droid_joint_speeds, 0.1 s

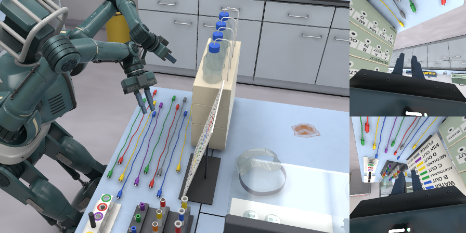R joints 142 -10 -122 92 -67 86 -53, 441 -8 210, 45 -49 -74, 73 68 -1, 19. L joints 136 58 -121 125 -106 98 -76, 445 335 208, 46 49 -74, -72 70 2, 20. Torso joints 280. Base. Camera 757 -1025 1048, -17 75 -64, 98 21 0

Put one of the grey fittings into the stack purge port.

[-0.25, 0.03, -0.25, -0.21, 0.07, 0.24, 0.34, 0.82, -0.29, -0.44, -0.06, -0.39, 0.08, 0.18, 0.65, 0.82, -0.005, 0.000, 0.000, 0.00]
